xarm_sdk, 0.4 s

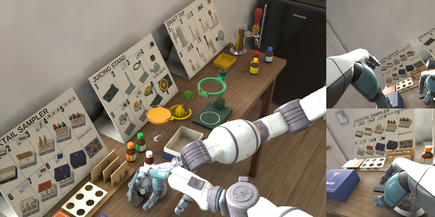R 796 300 27, 18 67 -71, 97 -26 0, 23, tips 21 28 153, 22 89 155, 9 55 92. L 675 414 248, 64 -6 -77, -76 7 -64, 119, tips 21 14 152, 30 -130 154, 6 -130 154. Base. Camera 423 1129 1163, 26 -74 -63, -95 -33 0
right.set_servo_cartesian([796.0, 299.9, 27.4, 179.6, -44.4, 75.2])
right.set_gripper_position(166)
right.move_thumb(21.5, 28.0, 153.0)
right.move_index(22.4, 88.7, 154.7)
right.move_middle(8.6, 54.7, 92.5)
left.set_servo_cartesian([675.1, 414.1, 248.2, -140.1, -0.2, -95.3])
left.set_gripper_position(850)
left.move_thumb(21.4, 13.5, 151.9)
left.move_index(29.9, -129.6, 153.6)
left.move_middle(5.8, -130.1, 154.5)
base.move(0.0, 0.0, 0.0)

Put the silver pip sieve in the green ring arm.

right.set_servo_cartesian([794.6, 300.5, 27.6, 180.1, -44.2, 75.3])
right.set_gripper_position(95)
right.move_thumb(21.5, 34.4, 153.0)
right.move_index(23.5, 80.3, 154.8)
right.move_middle(8.6, 55.0, 92.7)
left.set_servo_cartesian([675.1, 414.1, 248.3, -140.1, -0.2, -95.3])
left.move_thumb(21.3, 13.5, 151.9)
left.move_middle(5.8, -130.0, 154.5)
base.move(-0.1, 0.0, 0.0)
